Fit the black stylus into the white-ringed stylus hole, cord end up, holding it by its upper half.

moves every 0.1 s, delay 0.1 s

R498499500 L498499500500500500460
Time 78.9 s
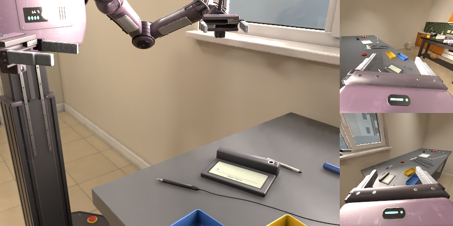C521 R449530406599507490490498401110e354575460 L540530495501507400400501499110e472547592

L500499499500499499460
L502500497500496497460
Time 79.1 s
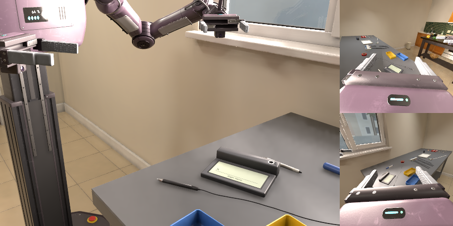C521 R449530406599507490490498401110e354575460 L540530495501507400400501499110e472547592

L505502494500493495500
L508503491500489493460
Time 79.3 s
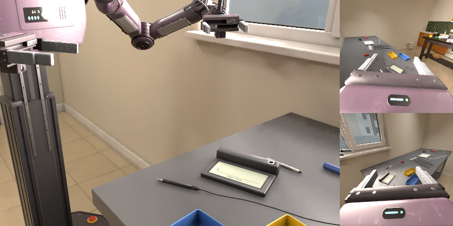C521 R449530406599507490490498401110e354575460 L542530494507507400400505494088e470549592

L510503489501486492460
L512505487503485493463
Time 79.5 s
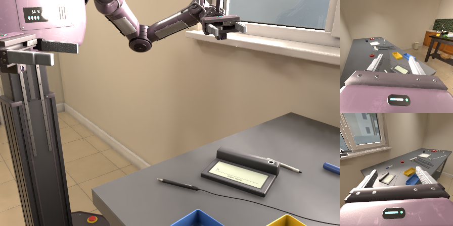C521 R449530406599507490490498401110e354575460 L544531492517507402402511483059e468552590

L513506486504484495500
R499500500 L513506485504483496500
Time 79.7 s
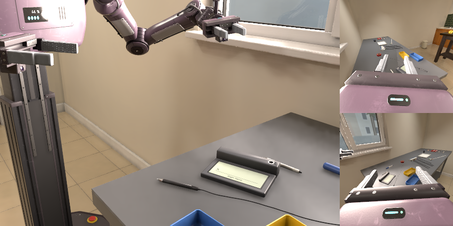C521 R448530406599507490490498401110e354575460 L547533488529509405405515472037e466554589

L512507484504483497500
L511508483504483498500
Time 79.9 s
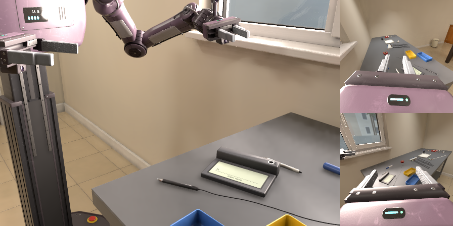C521 R449530406599507490490498401110e354575460 L550535485541511410410519461037e465556587

L510508481503482499500
L509508480503482500500
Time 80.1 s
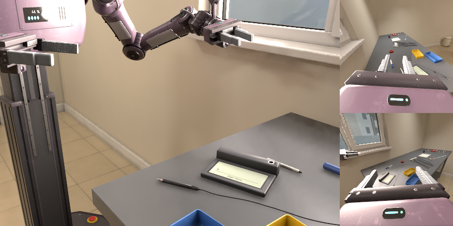C521 R449530406599507490490498401110e354575460 L553537480553513416416521450037e464559583

L507510478503482502500e500516474
L505511476502483504500e500517469
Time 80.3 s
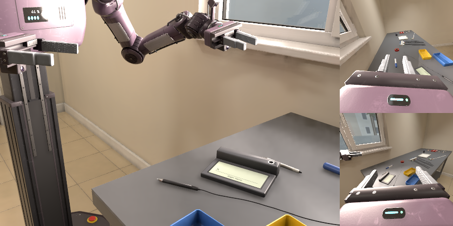C521 R449530406599507490490498401110e354575460 L555539476564515425423521439037e464562578

L503513474501484506500e503515467
L500514471501485509500e513507473
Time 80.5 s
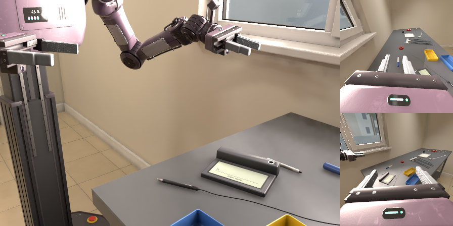C521 R449530406599507490490498401110e354575460 L556542470572519433430518431037e464565571

L496516469501486511500e525498479
L493517469500488513500e531492480
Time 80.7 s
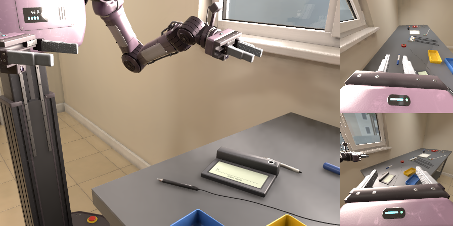C521 R448530406599507490490498401110e354575460 L556545463577526441437513423037e469565566

L490518470499490515500e531491478
L487517471499493516500e527492475
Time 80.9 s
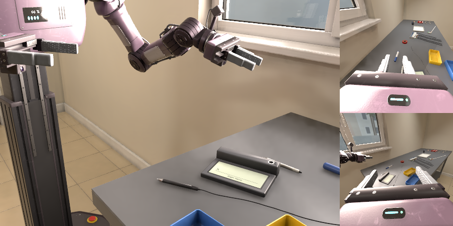C521 R449530406599507490490498401110e354574461 L554550456578534447442506419037e476563562

L485516472500495516500
L484515473500496517500
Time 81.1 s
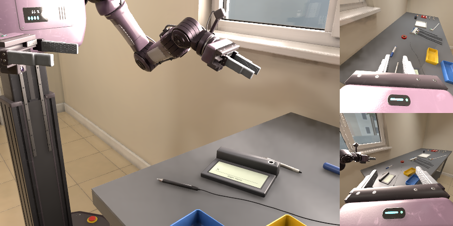C521 R449530406599507490490498401110e354575461 L551554450575544450445498416037e480563556

L481516473501498517500
L480515475501500517500
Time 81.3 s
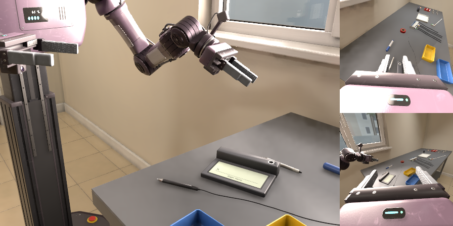C521 R449530406599507490490498401110e354575460 L547558443569554452448492415037e478565547

L481515477501500518500
L480515478502501518500
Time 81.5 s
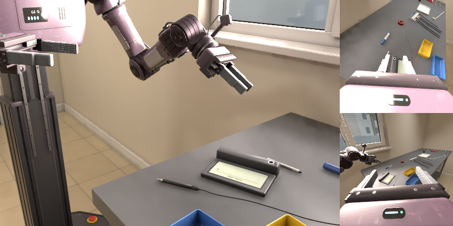C521 R448530406599507490490498401110e353575460 L543561438561563453449485415037e473567537

L479515480503501517500
L479515481503502517500
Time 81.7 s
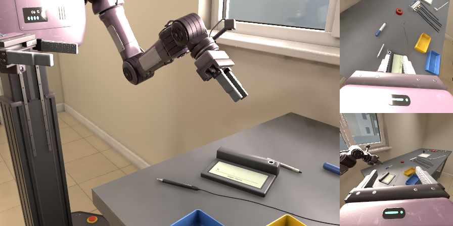C521 R448530406599507490490498401110e353575460 L539565433552572454451481415037e469567528

L479515482504502517500
L478515483505502517500
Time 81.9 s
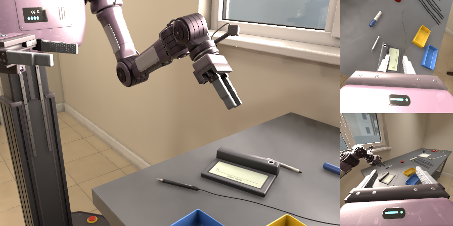C521 R448530406599507490490498401110e353575461 L534568429541579455452477415037e465567519

L479515484506503516500
L479516485506503516500
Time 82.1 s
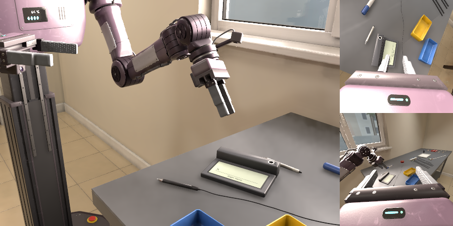C521 R448530406599507490490498401110e353575461 L529572425530586458453475415037e463565512

L478516487507503516500
L478516488508503515500
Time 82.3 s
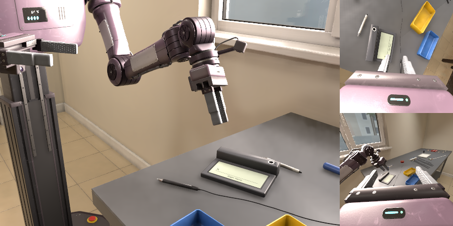C521 R448530406599507490490498401110e353575461 L524576422518591462455474415037e461562506

L479516489509503514500
L479517490510502514500
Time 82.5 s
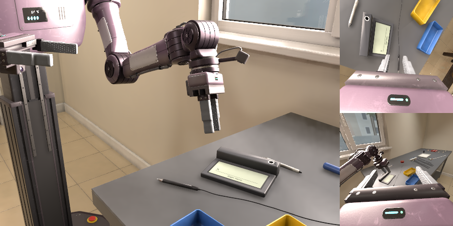C521 R448530406599507490490498401110e353575461 L520580419507595469455475414037e461559501

L479518491511502514500
L480519492512502513500
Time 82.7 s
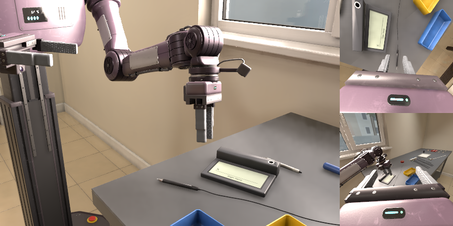C521 R448530406599507490490498401110e353575461 L515584417496597477457477413037e462555497

L481520494513502511500
L482521495514501510500
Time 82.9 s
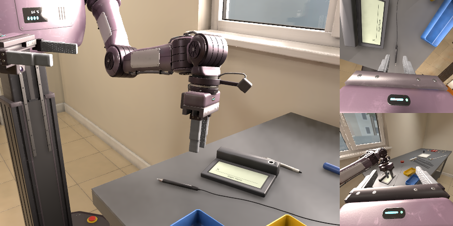C521 R448530406599507490490498401110e353575461 L511589415487598487457483411037e464551493

L484522496514500508500
L487522499514499506500
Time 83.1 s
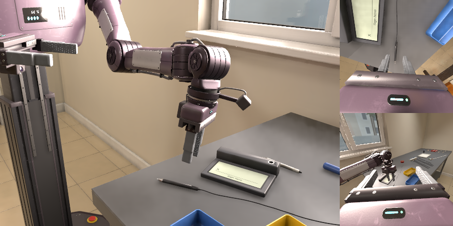C521 R448530406599507490490498401110e353575461 L507594414480598498458490410037e467545490

L490521502511499504500
L493520502507499502500
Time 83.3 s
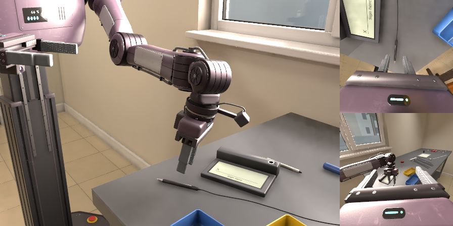C521 R448530406599507490490498401110e353575461 L505599414477597507459497409037e469540487

L495515502504499501500
L497508503501500500500
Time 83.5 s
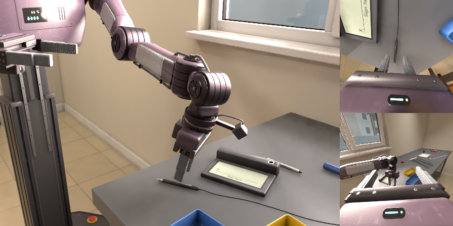C521 R448530406599507490490498401110e353575461 L504603413476596511459500409037e471536485

L499503503
hold
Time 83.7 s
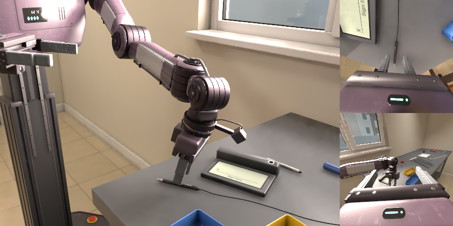C521 R448530406599507490490498401110e353575461 L503604414476597511459500409037e471537485

L500499502
hold
hold
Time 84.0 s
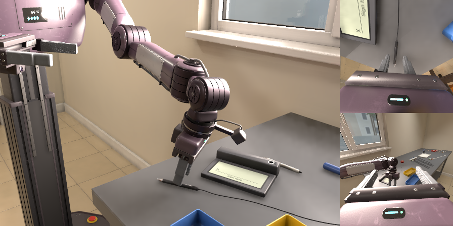C521 R448530406599507490490498401110e353575461 L504604414476597511459500409037e471537485

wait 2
L498498504
L498498505
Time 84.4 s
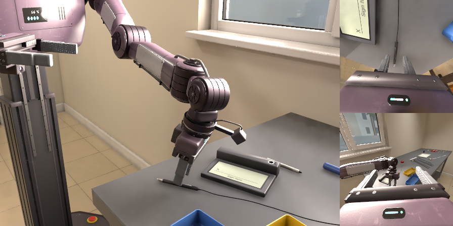C521 R448530406599507490490498401110e353575461 L504604414476597511459500409037e470537486

hold
hold
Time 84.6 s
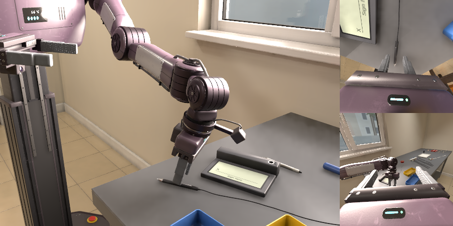C521 R448530406599507490490498401110e353575461 L503604414476597511459500409037e470538486

hold
L501501503
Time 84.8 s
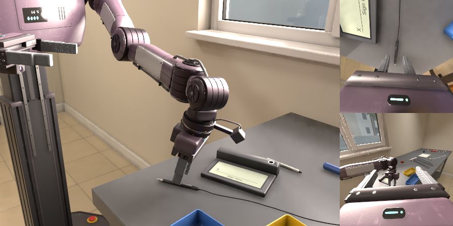C521 R448530406599507490490498401110e353575461 L503604414476597511459500409037e470538486

L501504503
L501506503
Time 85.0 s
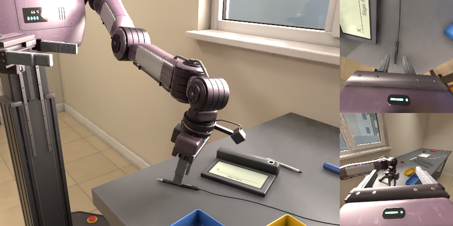C521 R448530406599507490490498401110e353575461 L504605414476597511459500409037e470538486

L500507503
L500507503
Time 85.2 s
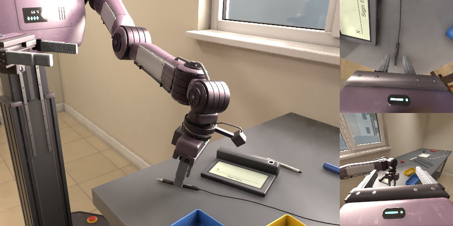C521 R448530406599507490490498401110e353575461 L504607415476597511459500409037e471537486

L499505502
L499502502
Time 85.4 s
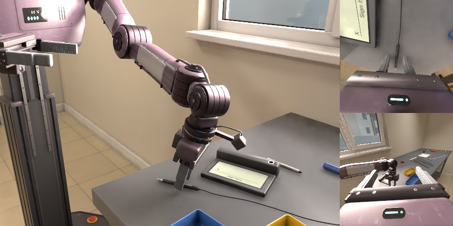C521 R448530406599507490490498401110e353575461 L504608415476597511459500409037e472536485

L499501502
L499500503
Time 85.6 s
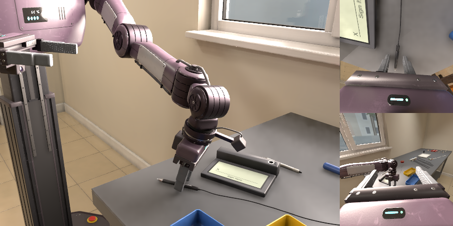C521 R448530406599507490490498401110e353575461 L504609414476597511459500409037e472536485

hold
hold
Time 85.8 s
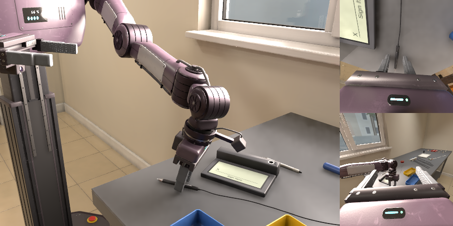C521 R448530406599507490490498401110e353575461 L504609415476597511459500409037e472536485

hold
L499499503500500500464
L499500503
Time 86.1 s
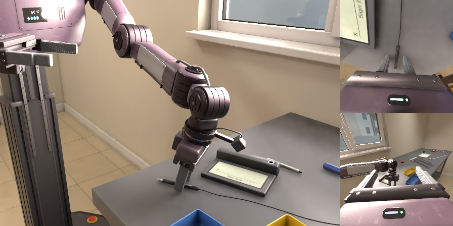C521 R448530406599507490490498401110e353575461 L504609415476597511459500409037e472536485

hold
hold
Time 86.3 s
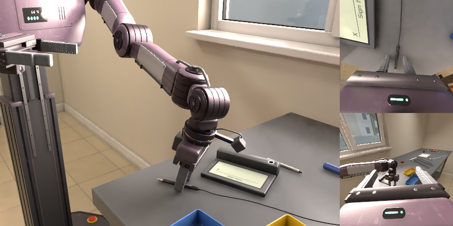C521 R448530406599507490490498401110e353575461 L504609415476597511459500409028e472536485

hold
hold
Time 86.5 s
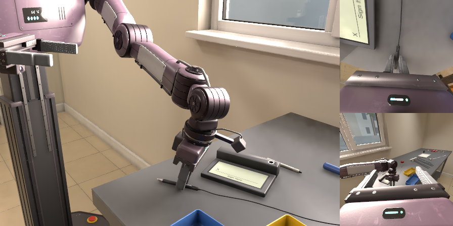C521 R448530406599507490490498401110e353575461 L504609415476597511459500409009e472536485

hold
L499498502
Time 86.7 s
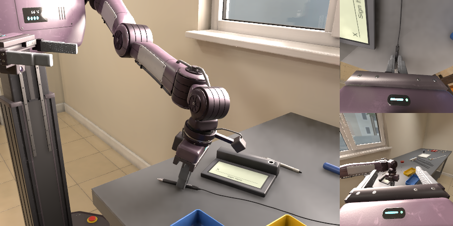C521 R448530406599507490490498401110e353575461 L504609415476597511459500409008e472536485

L499493502499500499500
L499487502498501497500
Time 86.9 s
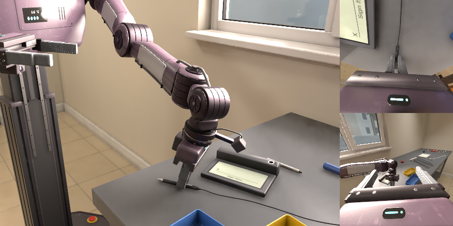C521 R448530406599507490490498401110e353575461 L504608414477597510459500409008e471537486

L498481502497502493500
L498474502495503489500
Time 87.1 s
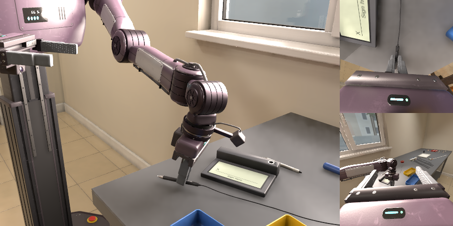C521 R448530406599507490490498401110e353575461 L504604414482598508458500409008e468543488

L497474502494503488500
L497476501495503488500
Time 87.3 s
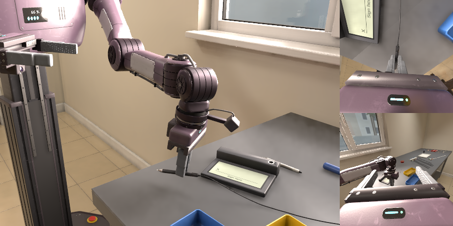C521 R448530406599507490490498401110e353575461 L504598414492600504456500410008e465549492

L498483500496502491500
L499491501497501495500
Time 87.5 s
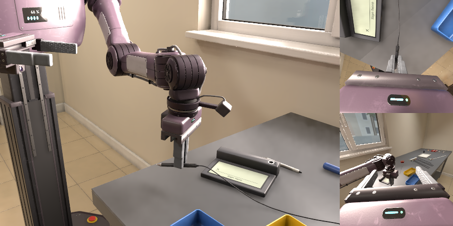C521 R448530406599507490490498401110e353575461 L503594414499600501454500411008e464552495

L500496502
L500498502500501500500
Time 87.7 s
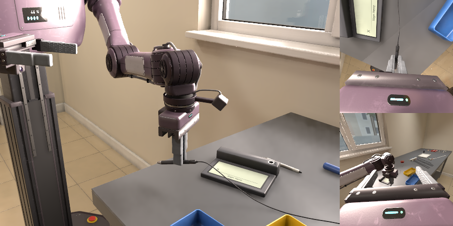C521 R448530406599507490490498401110e353575461 L503593414501600499454500411008e463553495

hold
hold
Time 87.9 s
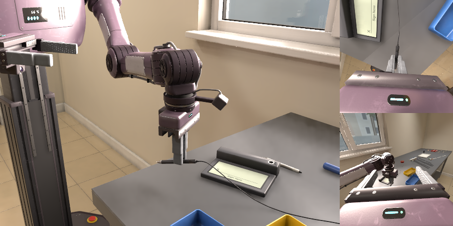C521 R448530406599507490490498401110e353575461 L503593414501600500453500412008e463553495

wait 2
L500500500
hold
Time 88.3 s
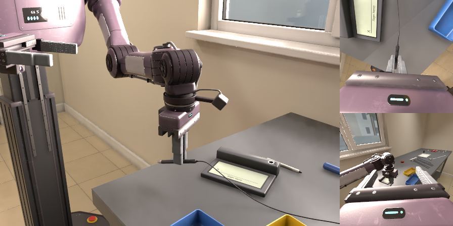C521 R448530406599507490490498401110e353575461 L503593414501600500453500412008e464552495

hold
hold
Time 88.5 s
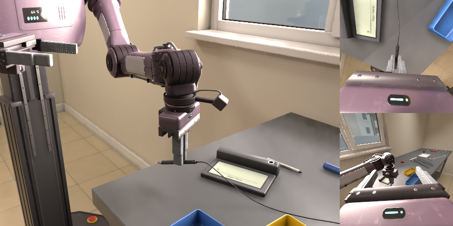C521 R448530406599507490490498401110e353575461 L503593414501600500453500412008e464552495

L504496502499500497500
L510493503497501494500
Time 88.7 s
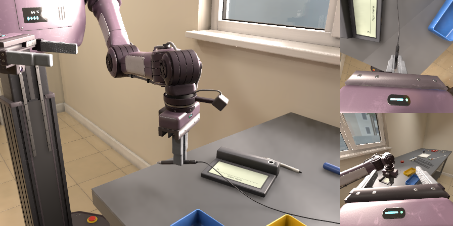C521 R448530406599507490490498401110e353575461 L504593414503600499453500412008e464553495

L517489504495502491500
L523486504493503488500
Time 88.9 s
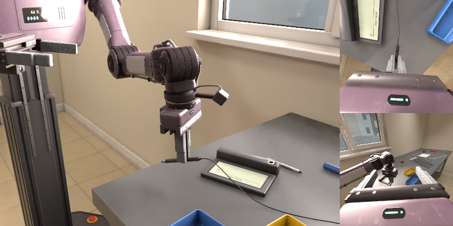C521 R448530406599507490490498401110e353575461 L507591414509599496452500412008e465554498

L527484504491504486500
L530484505491504485500
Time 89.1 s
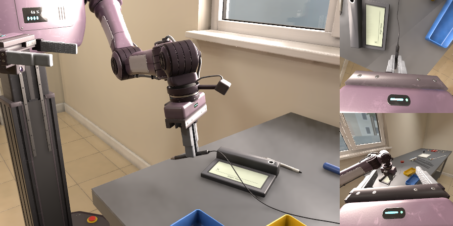C521 R448530406599507490490498401110e353575461 L513587415519597489449500414008e468556502

L533483506491504485500
L534484507491504485500
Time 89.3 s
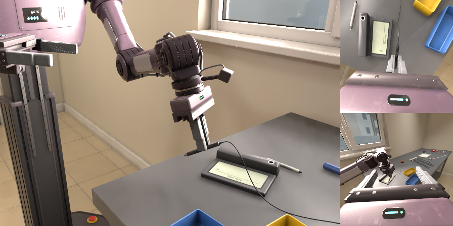C521 R448530406599507490490498401110e353575461 L521584416530594481447500415008e471558507

L534486507490504485500
L534487507489504485500
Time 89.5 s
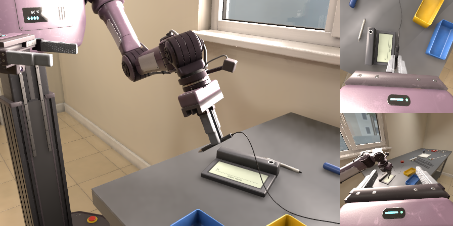C521 R448530406599507490490498401110e353575461 L528581417540588473444500417008e475559512

L533489508489504485500e515503529
L532490508490504485500e515502529
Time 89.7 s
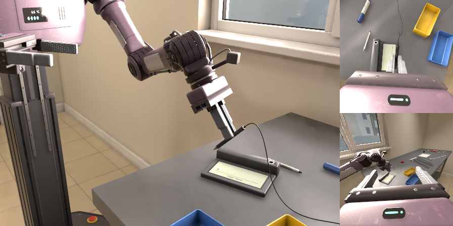C521 R448530406599507490490498401110e353574461 L536578418548580465442500419008e479560519

L531492508489504485500
L530494509489504486500
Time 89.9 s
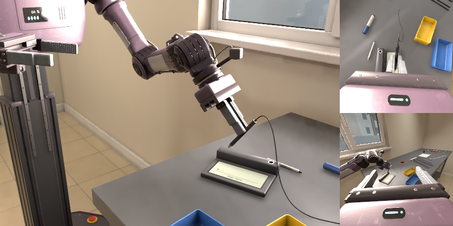C521 R448530406599507490490498401110e353575460 L543577420556571457439500421008e482560526

L527496509489504486500
L524498509488504486500
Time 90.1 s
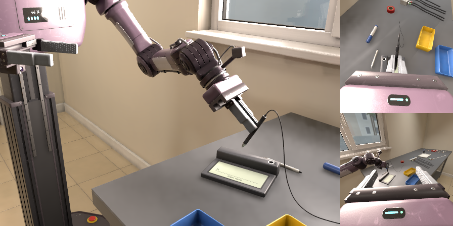C521 R448530406599507490490498401110e353575460 L549576422561561450437500423008e485559533

L521500509488504486500
L518503509488504486500e503499523
